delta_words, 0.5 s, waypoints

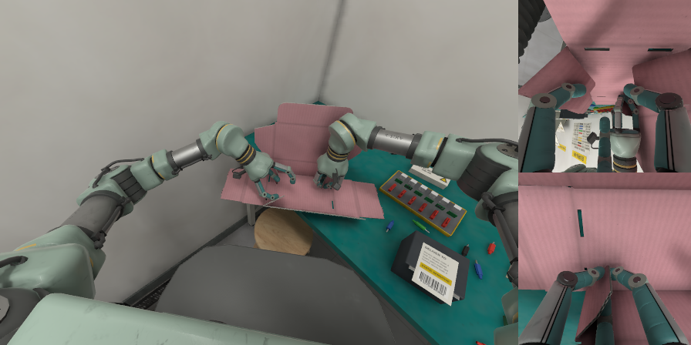R 228 554 422, 0 100 4, -79 -2 61, 0, tips 0 -8 145, 4 5 145, -5 4 146. L 70 509 386, 66 74 -9, -25 34 91, 64, tips 0 40 147, 34 -19 146, -36 -20 147. Base. Head 9 49. Camera 1374, 0 76 65, 100 0 0

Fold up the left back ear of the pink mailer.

R left 1 down 21 near 2 tipnear 3 open 43t500530479i467478465m534480465 L left 3 up 60 away 7 ccw 1 open 1t500501500i502498500m500500500 B500500500 E499500
